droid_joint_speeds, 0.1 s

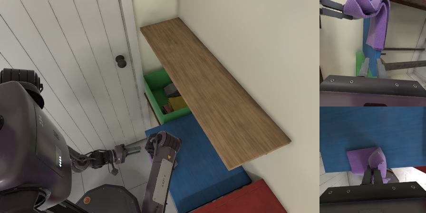R joints 47 15 -67 83 -78 -49 141, 466 5 890, 20 8 -98, -2 -100 -8, 5. L joints -27 18 -44 90 48 11 -72, 365 124 830, 96 0 -27, -27 0 -96, 18. Torso joints 848. Base. Camera 335 -364 1800, 20 58 -79, 93 -38 -5

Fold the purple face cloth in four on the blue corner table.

[0.02, -0.21, -0.10, -0.20, 0.08, -0.13, 0.00, 1.00, 0.00, 0.00, 0.00, 0.00, 0.00, 0.00, 0.00, 0.84, 0.000, 0.000, 0.000, 0.00]
